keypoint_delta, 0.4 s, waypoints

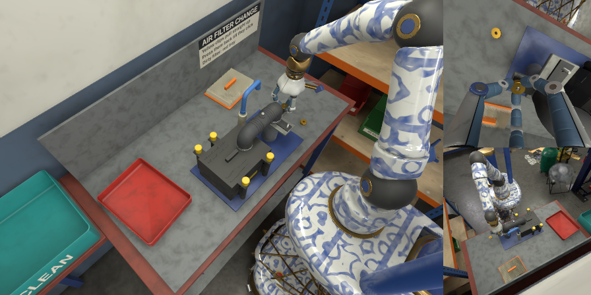R 237 754 660, 0 100 0, -77 0 -64, 17, tips 0 -15 145, 16 6 145, -16 7 146. Base. Camera 1725, 1 85 53, 100 -1 0

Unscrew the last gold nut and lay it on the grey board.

R499499501509500513492500486t499532477i463479467m543481461 B500500500
